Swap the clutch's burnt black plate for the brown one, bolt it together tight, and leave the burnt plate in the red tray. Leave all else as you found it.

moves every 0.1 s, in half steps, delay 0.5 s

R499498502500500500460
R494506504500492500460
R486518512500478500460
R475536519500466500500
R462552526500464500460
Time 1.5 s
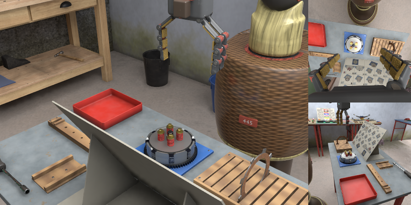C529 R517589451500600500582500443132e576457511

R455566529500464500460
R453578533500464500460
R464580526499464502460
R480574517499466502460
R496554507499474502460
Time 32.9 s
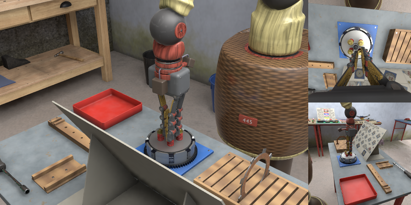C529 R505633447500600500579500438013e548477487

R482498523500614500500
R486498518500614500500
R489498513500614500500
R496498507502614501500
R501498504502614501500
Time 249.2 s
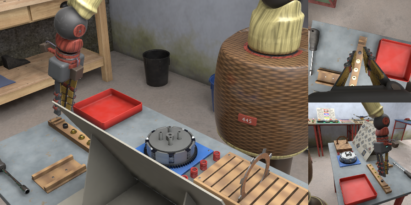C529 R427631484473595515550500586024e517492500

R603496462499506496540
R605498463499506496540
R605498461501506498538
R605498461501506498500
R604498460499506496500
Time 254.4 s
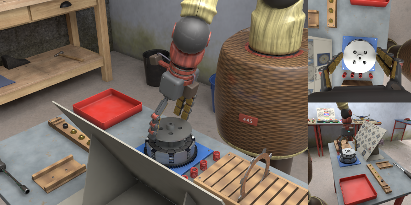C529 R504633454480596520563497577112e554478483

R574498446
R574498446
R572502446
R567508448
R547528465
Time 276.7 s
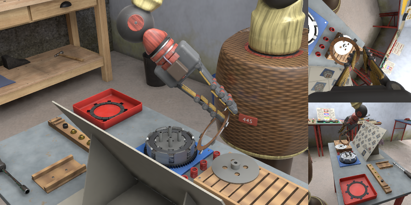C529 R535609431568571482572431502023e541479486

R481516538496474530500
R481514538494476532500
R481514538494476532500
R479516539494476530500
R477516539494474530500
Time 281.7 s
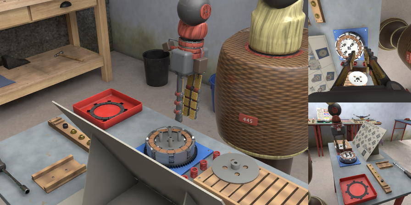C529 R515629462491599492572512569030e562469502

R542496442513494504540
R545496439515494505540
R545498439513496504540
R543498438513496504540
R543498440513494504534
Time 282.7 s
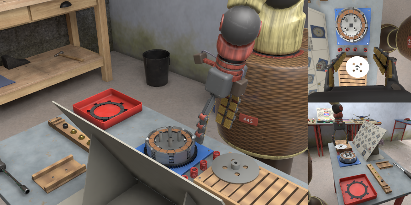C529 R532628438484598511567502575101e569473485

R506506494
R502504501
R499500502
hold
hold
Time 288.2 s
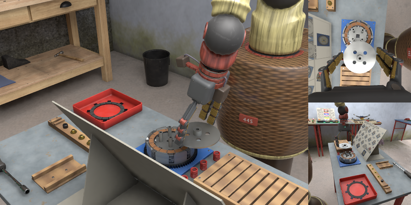C529 R518629443482596520563496577112e564477480

R488514511
R496516505
R499514502
hold
R501500503
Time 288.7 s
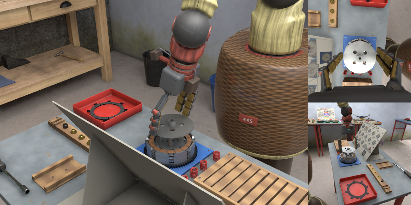C529 R504630454481596520564497577112e556477485

hold
hold
hold
hold
R502498501
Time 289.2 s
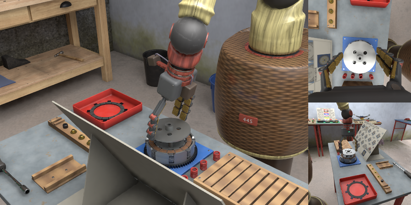C529 R502634455481596520564497577112e554479484

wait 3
R501502503
R501506503
R501508503
R501506503
hold
hold
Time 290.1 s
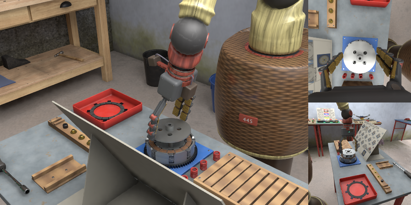C529 R503634455481596520563497577112e554479484

hold
R500504500
R500512500
R501518503
R501516503
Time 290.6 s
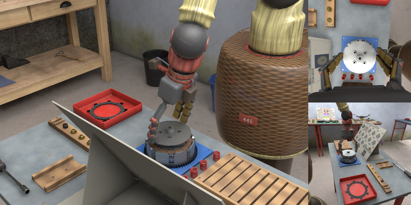C529 R503636455481596520563497577112e553481483

R501514503
R499510502
R501506503
R501500503
hold
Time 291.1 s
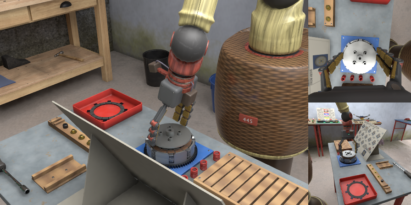C529 R503639455481596520564497577112e552482482

hold
R499498502500500500510
R499498502500500500509
hold
hold
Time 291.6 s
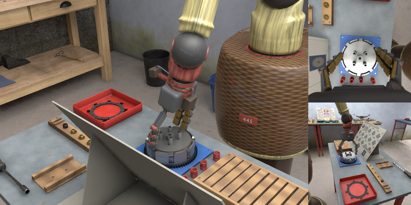C529 R503642455480596520564497577112e551484480

hold
hold
R501494503
R501484503
R502472501
R502454501
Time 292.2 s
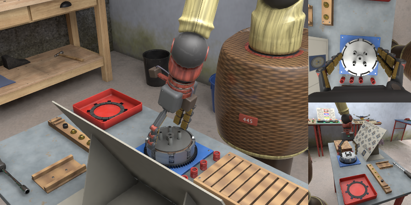C529 R503642455481596520563497577121e551484480

R501442503
R499438502
R501448503
R500468500
hold
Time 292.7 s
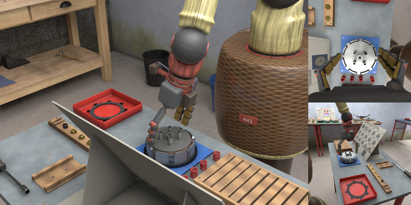C529 R503638455481596520563497577121e552482482

R499498502
hold
R497496503498500499460
R482498511493502496460
R460498519489502490460
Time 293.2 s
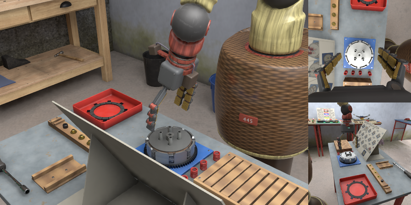C529 R503627455480596520563497577121e557475487

R434500529485504487500
R413500535485504487500
R400500541485504487460
R398500542485502487460
R398500542485502487460
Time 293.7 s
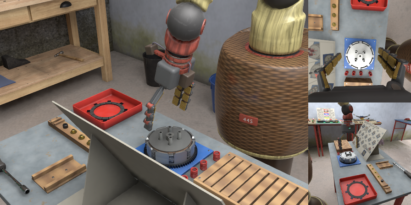C529 R501627456483597517564498577121e556475488

R396498542487504489460
R396498542491504495460
R398500542498502499460
R400502541501502503460
R405506538501502503462
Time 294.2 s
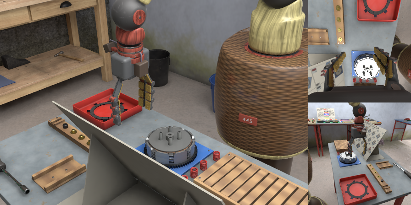C529 R477628465496600505566499575093e540477495

R417514534499504502500
R434522529
R446532524501502503500
R451538522501502503500
R454542519501504503500
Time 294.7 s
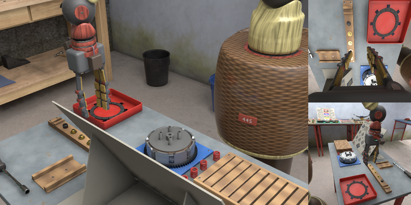C529 R449629476501600500568499573048e522486502

R456540519
R468532513
R482524509
R494518504
R501514503
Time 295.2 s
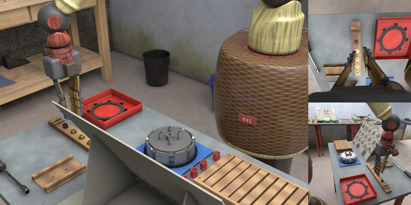C529 R432637482501600500570499572023e509498504

R504508501
hold
hold
hold
hold
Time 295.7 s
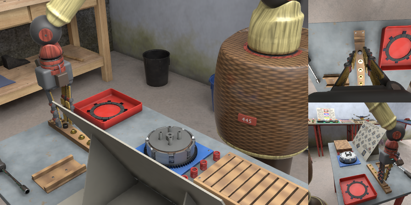C529 R425645485501600500571499571023e503507505

hold
R504494499
R505494497
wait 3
R502496501500500500484
hold
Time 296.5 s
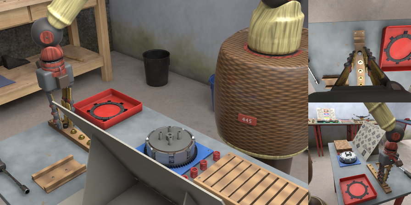C529 R425646485500600500571500571023e502507505

hold
hold
hold
hold
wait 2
R502488501
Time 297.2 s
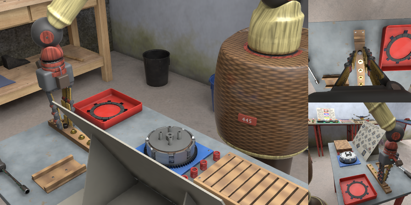C529 R426646485500600500571500571019e503507505

R502476501
R502460501
R502448501
R514438496
R531428489
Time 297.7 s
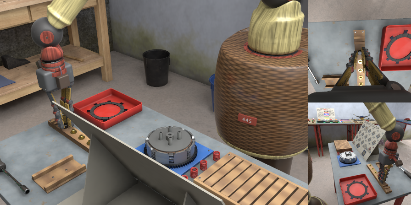C529 R426646485501600500571499571013e503507505

R557438479
R584462469
R602486460
R604490458
R604490458
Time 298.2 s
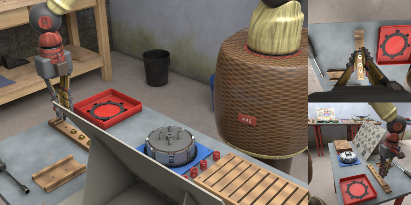C529 R427635484500600500571500571013e506501506

R604490460
R605490461
R605490461
R604490458
R604490458
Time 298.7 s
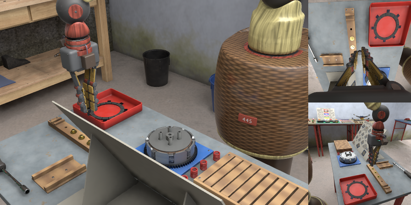C529 R449628475499600500571500571013e520487502

R606490459
R604490458
R598492463
R587492465
R568498474
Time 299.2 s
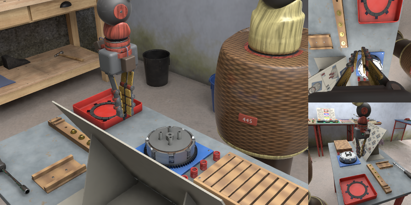C529 R476626464500600500571500571013e536478498

R543512485
R521524492
R505528497
R500522500
R499512502
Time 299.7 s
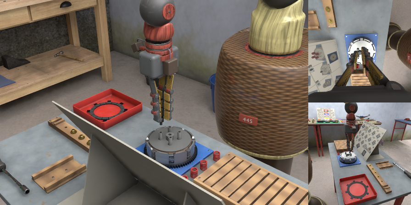C529 R501625455500600500571500571013e550472495

R501504503
hold
R503498503
R503498503
hold
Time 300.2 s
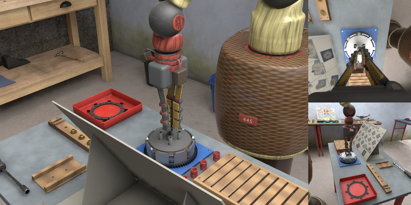C529 R505631453501600500571499571013e550475492

R501498504
R497498503
R497498501
R499496497
R501496496
R504496499
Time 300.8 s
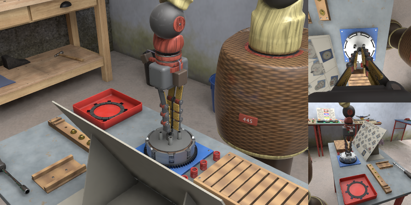C529 R505631453500600500571500571013e549475491

R506498502
hold
R501502503
hold
hold
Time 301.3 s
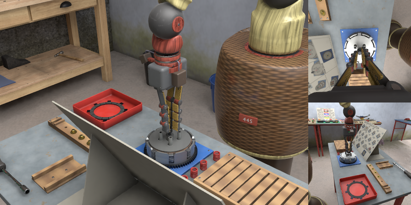C529 R504631453501600500571500571013e549475491

R501498503
hold
hold
hold
R499496502
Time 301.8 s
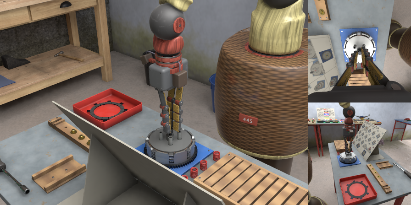C529 R505632453501600500571500571013e549476491

R499498504
hold
hold
hold
R502502501
R502508501
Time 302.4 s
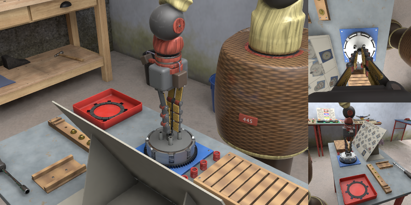C529 R505632453500600500571500571013e549476491

hold
hold
hold
hold
R501498503500500500511
hold
